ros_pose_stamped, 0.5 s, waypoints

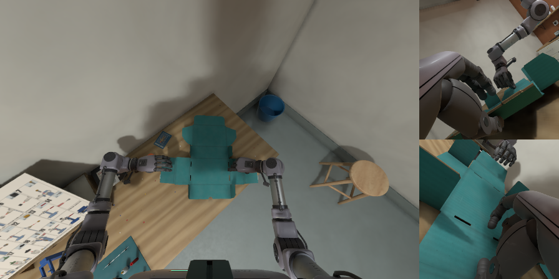R 357 -140 13, 6 35 -93, 13 93 36, 28, tips 16 17 108, 24 76 109, 5 44 74, -11 40 66, -27 37 60. L 347 217 93, 1 -71 -71, -1 71 -71, 34, tips 15 -24 124, 23 -72 125, 5 -75 125, -13 -75 122, -34 -75 109. Base. Head 0 69. Camera 216 0 851, 36 0 -93, 0 -100 0
right_pose: {position: {x: 0.3574, y: -0.1402, z: 0.0133}, orientation: {x: 0.069, y: 0.981, z: 0.180, w: 0.017}}
right_gripper: {position: 0.0281}
right_thumb: {thumb_x: 0.0157, thumb_y: 0.0167, thumb_z: 0.1083}
right_index: {index_x: 0.0236, index_y: 0.0759, index_z: 0.1093}
right_middle: {middle_x: 0.0050, middle_y: 0.0437, middle_z: 0.0739}
right_ring: {ring_x: -0.0113, ring_y: 0.0401, ring_z: 0.0661}
right_little: {little_x: -0.0270, little_y: 0.0374, little_z: 0.0596}
left_pose: {position: {x: 0.3470, y: 0.2174, z: 0.0927}, orientation: {x: -0.004, y: 0.924, z: -0.383, w: 0.003}}
left_gripper: {position: 0.0337}
left_thumb: {thumb_x: 0.0151, thumb_y: -0.0245, thumb_z: 0.1242}
left_index: {index_x: 0.0227, index_y: -0.0717, index_z: 0.1254}
left_middle: {middle_x: 0.0050, middle_y: -0.0746, middle_z: 0.1255}
left_ring: {ring_x: -0.0133, ring_y: -0.0751, ring_z: 0.1216}
left_little: {little_x: -0.0340, little_y: -0.0753, little_z: 0.1094}
base: {forward: 0.0000, left: 0.0000, turn_left: 0.000}
head: {pan: 0.001, tilt: 1.202}

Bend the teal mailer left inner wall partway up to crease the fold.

right_pose: {position: {x: 0.3538, y: -0.1402, z: 0.0077}, orientation: {x: 0.069, y: 0.979, z: 0.190, w: 0.014}}
right_gripper: {position: 0.0313}
right_thumb: {thumb_x: 0.0157, thumb_y: 0.0137, thumb_z: 0.1093}
right_index: {index_x: 0.0235, index_y: 0.0760, index_z: 0.1093}
right_middle: {middle_x: 0.0050, middle_y: 0.0437, middle_z: 0.0738}
right_ring: {ring_x: -0.0113, ring_y: 0.0401, ring_z: 0.0669}
right_little: {little_x: -0.0270, little_y: 0.0374, little_z: 0.0604}
left_pose: {position: {x: 0.3467, y: 0.2241, z: 0.0883}, orientation: {x: -0.004, y: 0.924, z: -0.383, w: 0.003}}
left_gripper: {position: 0.0265}
left_thumb: {thumb_x: 0.0148, thumb_y: -0.0223, thumb_z: 0.1247}
left_index: {index_x: 0.0216, index_y: -0.0643, index_z: 0.1255}
left_middle: {middle_x: 0.0050, middle_y: -0.0641, middle_z: 0.1256}
left_ring: {ring_x: -0.0129, ring_y: -0.0659, ring_z: 0.1215}
left_little: {little_x: -0.0323, little_y: -0.0670, little_z: 0.1094}
base: {forward: 0.0000, left: -0.0001, turn_left: 0.000}
head: {pan: 0.000, tilt: 1.201}
